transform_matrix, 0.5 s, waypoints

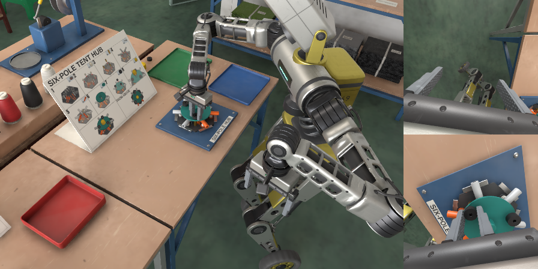R 367 -136 73, 0 0 -100, 68 -74 0, 25. L 271 377 240, 0 0 -100, 60 -80 0, 110. Base. Camera 558 859 997, -15 -68 -71, -98 18 4
right matrix: 0.736 0.677 0.002 0.367 0.677 -0.736 -0.002 -0.136 0.000 0.003 -1.000 0.073; gripper: 0.025
left matrix: 0.798 0.602 0.000 0.271 0.602 -0.798 -0.001 0.377 -0.001 0.001 -1.000 0.240; gripper: 0.110
base: 0.000 0.000 0.000

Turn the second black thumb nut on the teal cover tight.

right matrix: 0.905 -0.424 -0.002 0.368 -0.425 -0.905 -0.002 -0.136 0.000 0.003 -1.000 0.073; gripper: 0.000
left matrix: 0.798 0.603 -0.001 0.271 0.603 -0.798 -0.001 0.377 -0.001 0.001 -1.000 0.240
